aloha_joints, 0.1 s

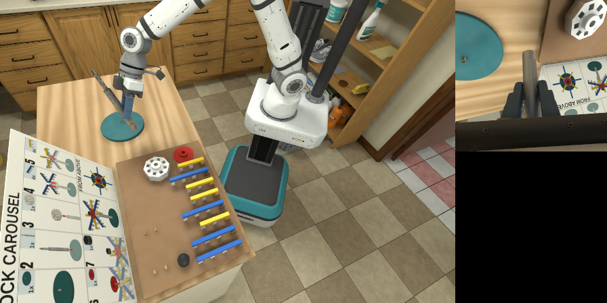R joints 61 25 101 39 40 -46, 427 -484 1031, 51 -9 -86, 60 75 28, 21. Torso joints 494. Base. Camera 892 -51 1605, -60 -10 -80, -28 96 9
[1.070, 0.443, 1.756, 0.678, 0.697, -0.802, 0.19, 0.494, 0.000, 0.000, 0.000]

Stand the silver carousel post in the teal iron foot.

[1.153, 0.452, 1.784, 0.798, 0.660, -1.151, 0.00, 0.494, 0.000, 0.000, 0.000]
